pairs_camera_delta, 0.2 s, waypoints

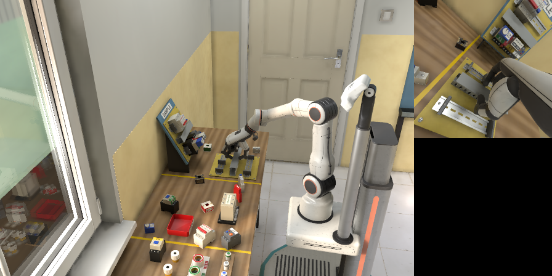R 159 117 2154, 7 85 53, -98 -6 21, 17, tips 25 39 155, 24 92 157, 9 64 89, -14 60 80, -31 60 72. Camera 1215, -3 -87 -49

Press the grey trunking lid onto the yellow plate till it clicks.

position x=-1 y=+2 z=-3 rotation rx=-1.0 ry=-2.2 rz=+1.9 grip=-15 thumb thumb_x=+1 thumb_y=+18 thumb_z=-8 index index_x=+3 index_y=-16 index_z=-7 middle middle_x=+0 middle_y=+0 middle_z=+0 ring ring_x=+0 ring_y=+0 ring_z=+0 little little_x=+1 little_y=-1 little_z=+1
